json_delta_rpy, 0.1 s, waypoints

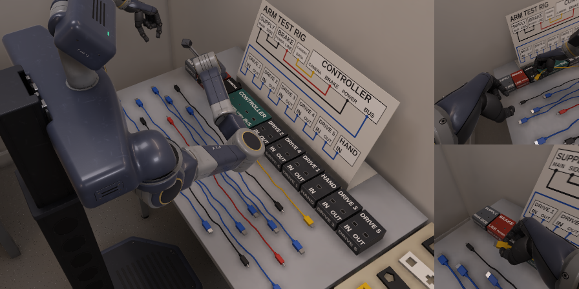R 484 272 113, -18 44 -88, 95 31 -4, 5, tips 15 33 124, 16 60 125, 7 45 63, -10 42 56, -22 42 51. L 379 432 231, 0 -34 -94, -100 0 0, 14, tips 15 -26 124, 15 -67 126, 6 -44 74, -10 -40 66, -22 -39 60. Base. Camera -115 -774 1117, 35 57 -74, 85 -53 0

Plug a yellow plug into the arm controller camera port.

{"right": {"position": {"x": 7.2, "y": -17.0, "z": 35.6}, "rotation": {"roll": -7.6, "pitch": -1.6, "yaw": 15.7}, "grip": 0.00, "thumb": {"thumb_x": 1.0, "thumb_y": 12.1, "thumb_z": -4.0}, "index": {"index_x": 1.8, "index_y": -12.2, "index_z": -4.2}, "middle": {"middle_x": -0.1, "middle_y": -0.3, "middle_z": 0.2}, "ring": {"ring_x": -0.1, "ring_y": 0.2, "ring_z": 0.0}, "little": {"little_x": 0.3, "little_y": 0.0, "little_z": -0.1}}, "left": {"position": {"x": 0.5, "y": 0.1, "z": 0.4}, "rotation": {"roll": -0.1, "pitch": -0.5, "yaw": 0.2}, "thumb": {"thumb_x": 0.1, "thumb_y": 0.2, "thumb_z": 0.0}, "index": {"index_x": -0.3, "index_y": -0.5, "index_z": 0.0}, "middle": {"middle_x": -0.1, "middle_y": 0.1, "middle_z": -1.7}, "ring": {"ring_x": -0.1, "ring_y": 0.0, "ring_z": 0.0}, "little": {"little_x": 0.6, "little_y": 0.6, "little_z": 0.0}}}
